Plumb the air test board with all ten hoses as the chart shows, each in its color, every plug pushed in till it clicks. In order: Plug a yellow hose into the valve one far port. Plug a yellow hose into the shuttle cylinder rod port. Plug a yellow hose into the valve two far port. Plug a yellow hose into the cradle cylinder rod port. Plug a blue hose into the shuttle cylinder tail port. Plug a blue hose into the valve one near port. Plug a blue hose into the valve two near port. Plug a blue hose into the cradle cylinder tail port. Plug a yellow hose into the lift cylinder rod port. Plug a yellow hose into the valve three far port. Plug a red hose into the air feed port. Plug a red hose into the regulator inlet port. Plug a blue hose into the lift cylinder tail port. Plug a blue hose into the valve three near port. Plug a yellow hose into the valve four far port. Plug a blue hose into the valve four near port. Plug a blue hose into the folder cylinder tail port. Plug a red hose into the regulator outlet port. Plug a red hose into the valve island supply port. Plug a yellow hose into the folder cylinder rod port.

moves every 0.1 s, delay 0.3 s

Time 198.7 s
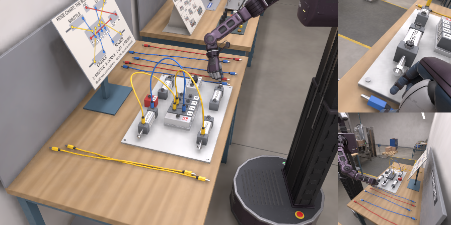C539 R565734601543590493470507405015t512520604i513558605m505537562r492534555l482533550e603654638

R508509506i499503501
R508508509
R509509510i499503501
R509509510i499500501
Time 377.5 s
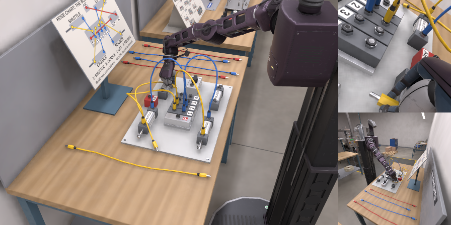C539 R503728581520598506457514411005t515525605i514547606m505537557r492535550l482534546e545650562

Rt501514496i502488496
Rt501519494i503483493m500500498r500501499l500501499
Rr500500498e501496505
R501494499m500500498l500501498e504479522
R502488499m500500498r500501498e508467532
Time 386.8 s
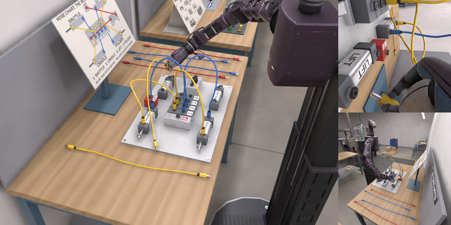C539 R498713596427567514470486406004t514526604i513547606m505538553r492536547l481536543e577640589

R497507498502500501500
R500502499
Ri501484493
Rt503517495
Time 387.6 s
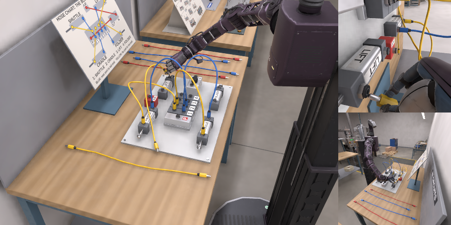C539 R496718596426565516470489405004t514526605i518547606m505538553r492536547l481536543e574644586

Rt505516494i499483492
hold
hold
Ri502486495
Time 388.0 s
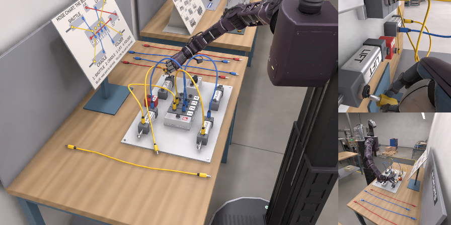C539 R496718596426565516470489405004t514526605i517547606m505538553r492536547l481536543e574644586

Rt499517495
hold
hold
Rt498514495i503484493
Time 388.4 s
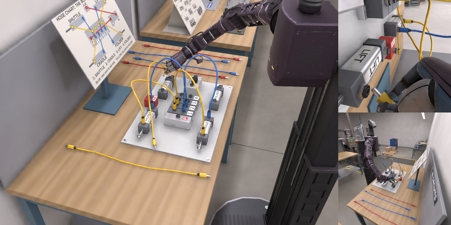C539 R496718596426565516470489405003t519527604i513547606m505538553r492536547l481536543e574644586

hold
R499500497
R498500496
R498499496
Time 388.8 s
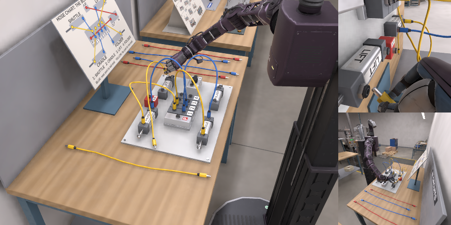C539 R496718596426565516470489405003t517527605i513547606m505538553r492536547l481536543e574644586

R499499497
hold
hold
hold
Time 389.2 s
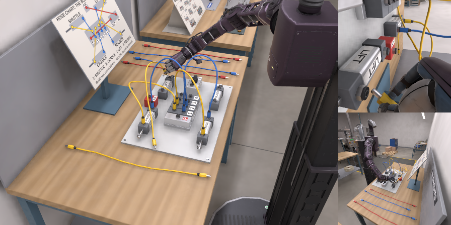C539 R496718595426565516470489405004t517526605i513547606m505538553r492536547l481536543e574644586

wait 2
R502499499502500504500
R503499500504500508500t498516495
R503500500505500509500
R503500499505500509500
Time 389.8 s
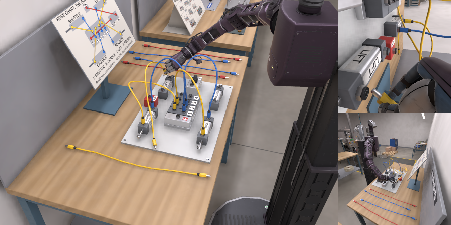C539 R496718595425564516470489405004t517526605i513547606m505538553r492536547l481536543e574645586

R502500499503500506500
hold
hold
hold
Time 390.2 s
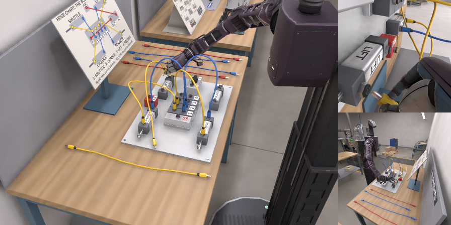C539 R496718596418554520471492405004t515526605i513547606m505538553r492536547l481536543e577647586

hold
hold
hold
hold
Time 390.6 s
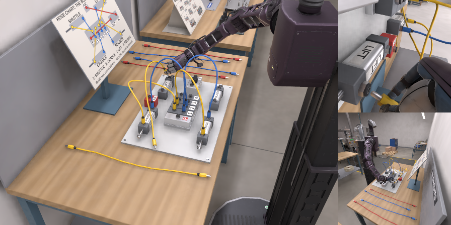C539 R496718596418553520471492405004t514526605i514547606m505538553r492536547l481536543e577647585

hold
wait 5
Rt502516495
hold
hold
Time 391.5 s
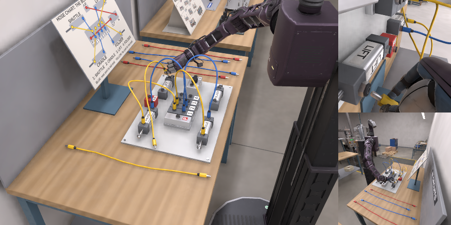C539 R496718596418553520471492405004t514526605i514547606m505538553r492536547l481536543e577647585

R502501498
R503502497
R503503497
R503504498
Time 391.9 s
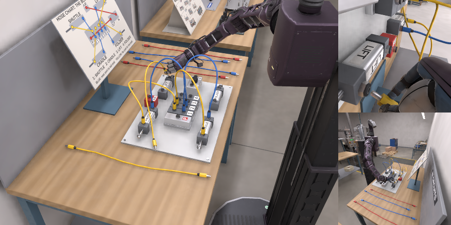C539 R497718596418553520471492405004t515526605i514547606m505538553r492536547l481536543e577647585

Rt502518494i503483493
R501502498t502517495i503485494
R503500498t503518494i503483493
R506499497
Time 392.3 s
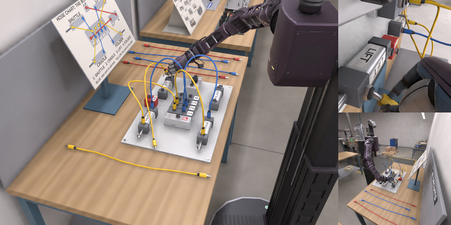C539 R498720595418553520472492404004t514526605i514547606m505538553r492536547l481536543e577648585

R507499498t504520492i502479490
R507500497t505523490i504477488
R505500497t506526488i506474486
Rt506529487i506471484
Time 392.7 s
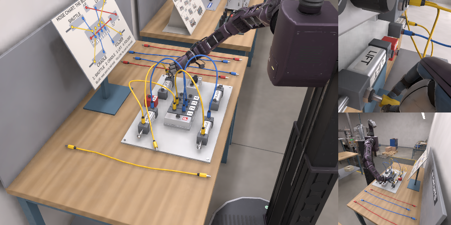C539 R499720595418553520471492405004t513527605i513547606m505538553r492536547l481536543e579647586

Rt506528488i505474486
Rt506528487i506474485
Rt505526488i505477487
Rt505528487i505475486
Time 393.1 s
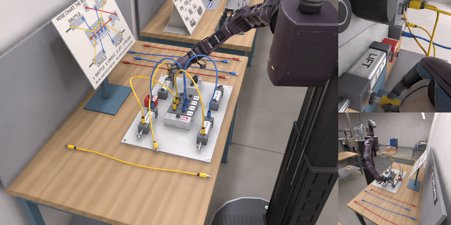C539 R500720595418553520471492405000t514528604i514544605m505538553r492536547l481536543e580647586

Rt505531484i506472483
Rt505529486i506474485
Rt504521491i504481490
Rt503515495i502487494
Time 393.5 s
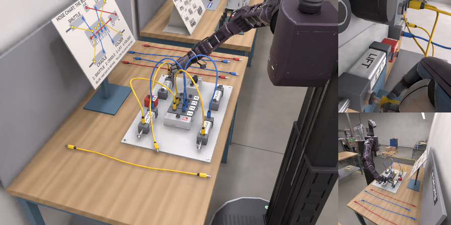C539 R500720595418553520471492405001t515528604i514545605m505538553r492536547l481536543e580647586

Rt503518493i503483492
R500499499t504523491i505479490
R496497500t504526489i505476487
R492495501t504523491i504478489
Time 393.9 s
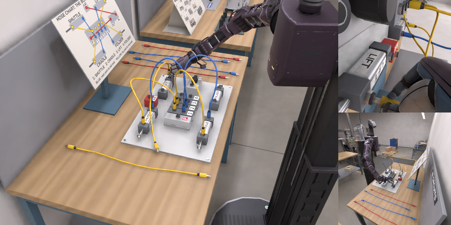C539 R500720595418553520471492405002t515527604i514546605m505538553r492536547l481536543e580647586

R490494501t504526489i505475487
R491494500t504529487i506473485
Rt503532484i507470482
R499498500t501524490i505477488
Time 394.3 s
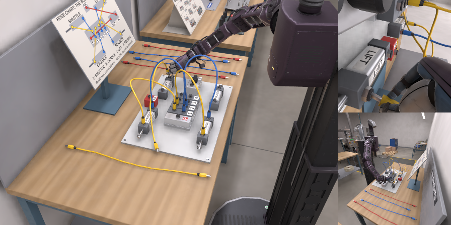C539 R498718595418553520472492404003t516527605i514547605m505538553r492536547l481536543e578647586

Rt499515495i503485494m500500499r499501499
hold
Rt498515495
Ri501483493
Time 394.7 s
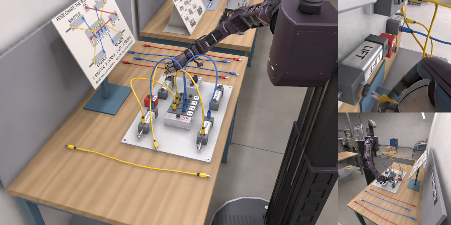C539 R496718596418553520471492405003t518527605i514547606m505538553r492536547l481536543e578647586

hold
Rt502515495m500500501
Rt505515495i496482492
Rt508515495i495482491
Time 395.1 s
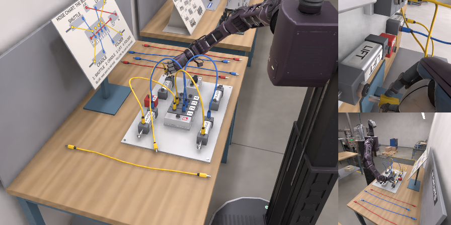C539 R496718596418553520471492405003t513527604i521547606m505538552r491537547l481536543e578647586

hold
Ri502484493
Ri502486494
Rt502518494i503485494
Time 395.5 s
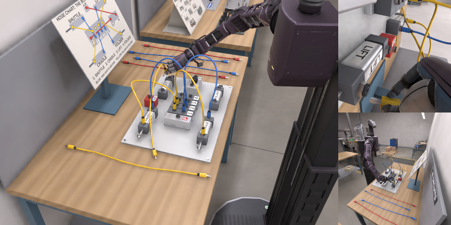C539 R497718596418553520471492405004t516526605i513547606m505538553r491537547l481536543e578647586

Rt501516494i502486494
Rt500516495
Ri501484493
Rt500515495i503484494
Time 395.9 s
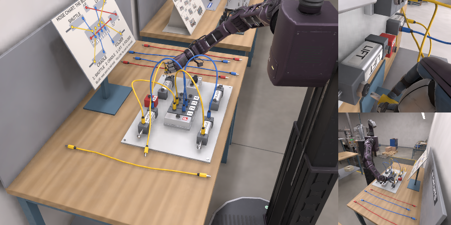C539 R497718596418553520471492405004t518526605i515547606m505538553r491537547l481536543e578647586

hold
hold
R500498499t501514495
R501497498
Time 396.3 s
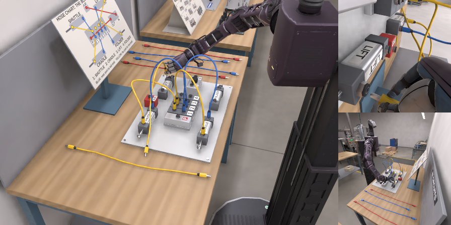C539 R497718596418553520471492405004t517527605i514548606m505538553r491537547l481536543e578647586

R503499497496500502500t501513496i502485494
R505502496492500503500i502486494
R504503496i502487495
R501501497497500501500t500513496
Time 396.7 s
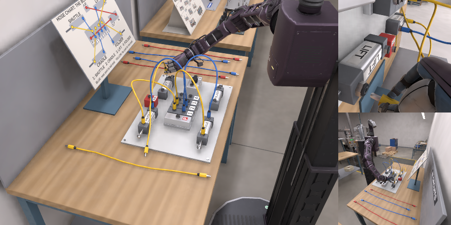C539 R497717595417553519471490405004t517526604i513547606m505538553r491537547l481536543e578647586

hold
Rt500512496
hold
hold
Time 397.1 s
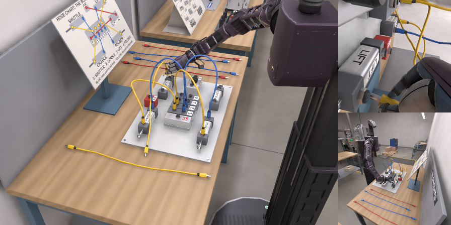C539 R498718595416552516472483405004t516526605i513548606m505538553r491537547l481536543e577649584

hold
hold
hold
hold
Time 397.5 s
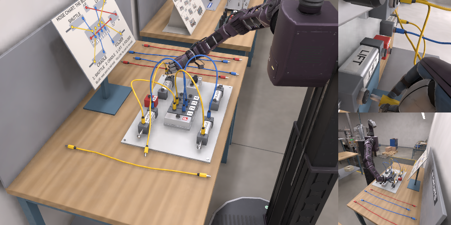C539 R498718594416552516472484405004t515526604i513548606m505538553r491537547l481536543e577649584

hold
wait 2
R502498500
R503497502
R503498502
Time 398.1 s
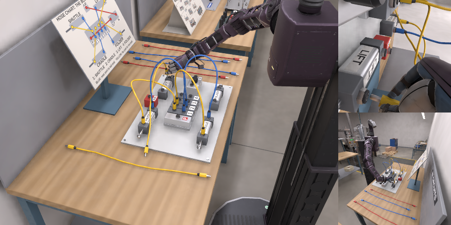C539 R498718595416552516472484405004t515526604i513548606m505538553r491537547l481536543e577649584

R502499500
hold
hold
hold
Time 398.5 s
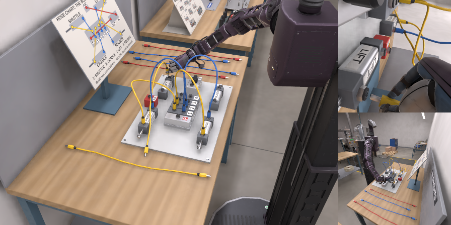C539 R498718595416552516472484405004t515526604i513548606m505538553r491537547l481536543e578649585

hold
hold
hold
hold
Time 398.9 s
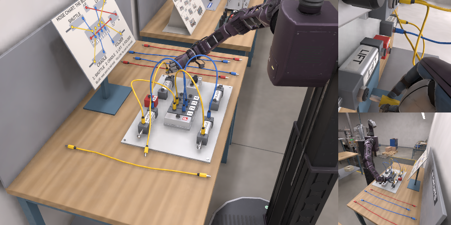C539 R498718595416552516472484405004t515526604i513548606m505538553r491537547l481536543e578649585

hold
R503499499
R505499499
hold
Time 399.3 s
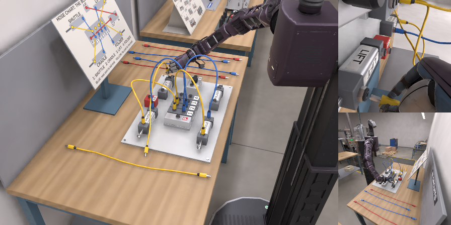C539 R498718595416552516472484405004t515526604i513548606m505538553r491537547l481536543e578649585

hold
hold
hold
hold
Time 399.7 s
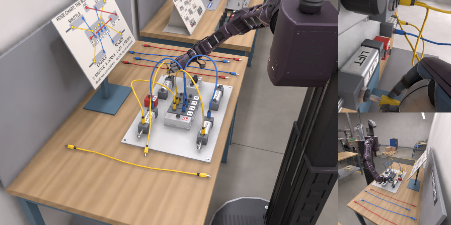C539 R500718595416552516472484405004t515526604i513548606m505538553r491537547l481536543e579648585

hold
hold
hold
hold
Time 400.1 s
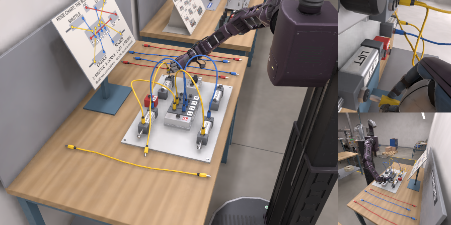C539 R500718595416552516472484405004t515526604i513548606m505538553r491537547l481536543e579648585

R500501499t502513496i503485494
R500503499t501512497i502487495
R501504499
R501504498t502514496i502485494
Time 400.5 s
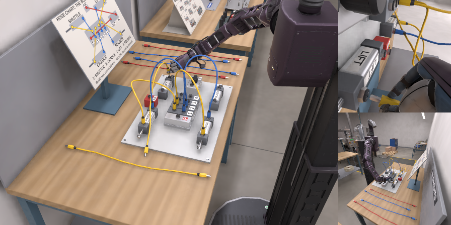C539 R500718596416552516472484405004t515526604i513548606m505538553r491537547l481536543e579649585

R502504497t502513496i502487495
R503503497
Rt503514496i503486495
Rt504516495i503483493
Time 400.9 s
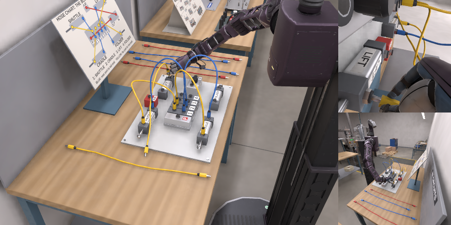C539 R500719595416552516472483405004t514526605i513547606m505538553r491537547l481536543e578650584

Rt505518494i504481492
Rt505520492i503477489
Rt505523491i504476488
Rt505525489i505474486
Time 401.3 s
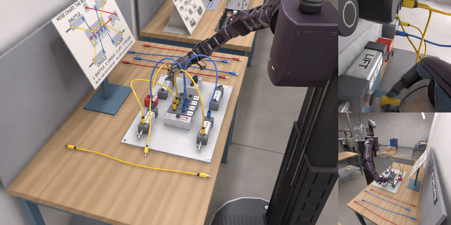C539 R500720595416552516472483405004t514527605i514548606m505538553r491537547l481536543e578650584

R500501499t506529487i507470483r500499500
R501504500t506531485i507469481
R502507501
R502511501
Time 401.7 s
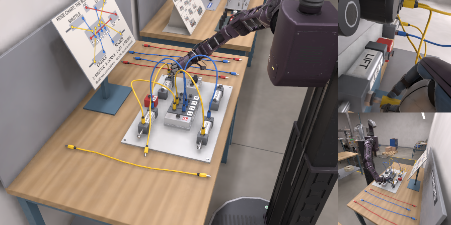C539 R500720595416552516472484405003t514527604i514547606m505538553r491537547l481536543e578650584

R501512500
R500514500t507529486
R500514500
hold
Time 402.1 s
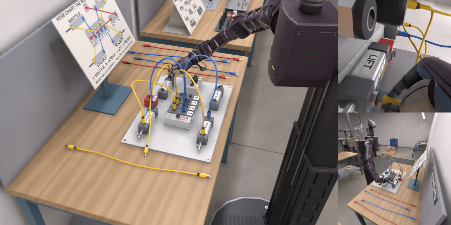C539 R501722595416551516472483405002t512529604i513548606m505538553r491536547l481536543e576654581

Rt506528486
R499507500
hold
hold
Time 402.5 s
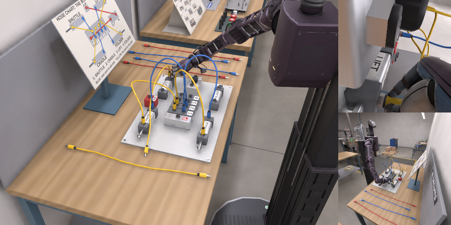C539 R501724595415551516472483405001t509530603i513549606m505538553r491536547l481536543e574657578

R499502499t509524489i507469483
R500499498t504511496i503485494
R501499498t499500500i500501500
R501499499t499498500i499503500
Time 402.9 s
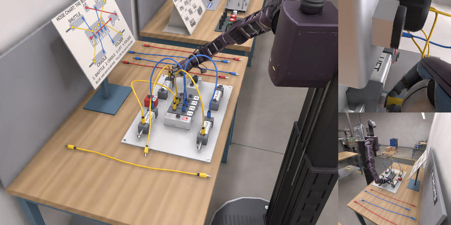C539 R501725595416551516472483406001t507531603i513550606m505538553r491536547l481536543e574657578

Rt500496500i499504500
R501498498t502492501i499506499m500500502r500500501l500500501
R504495497t504492501m500499505r500498505l501498504
R508492497t504496501i500503499m500499504r500499504l501497504
